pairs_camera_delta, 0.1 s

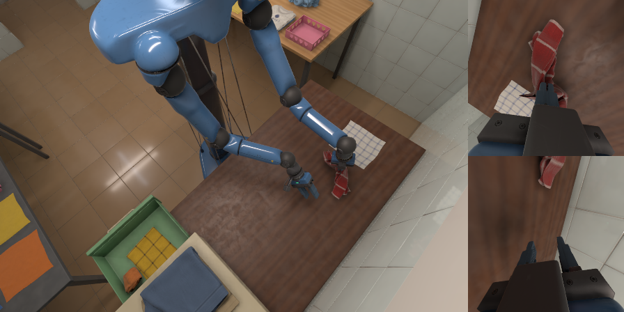R 365 184 1130, 58 75 31, 61 -14 -78, 44. L 523 54 1172, 28 43 86, -92 -14 37, 3. Base. Camera 1232, -8 -42 -90

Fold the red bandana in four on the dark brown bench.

R: position x=+8 y=+0 z=+5 rotation rx=+0.1 ry=+0.0 rz=-0.1 | L: position x=+4 y=-7 z=-1 rotation rx=-1.6 ry=-2.0 rz=-4.2 grip=+2 | base forward=+0 left=+0 turn_left=+0.0
